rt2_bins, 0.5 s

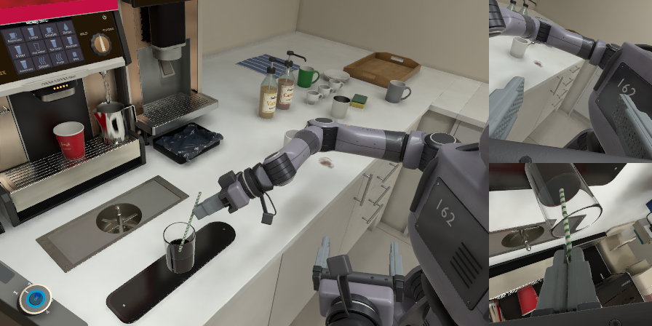R 648 -163 1060, 82 2 -57, 18 94 29, 5. L 390 82 1199, -40 -91 -7, -89 37 26, 94. Camera 641 455 1629, -11 -81 -57, -99 9 7

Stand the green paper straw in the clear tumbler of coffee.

0 129 129 122 128 129 128 133 128 128 128 128 128 128 0
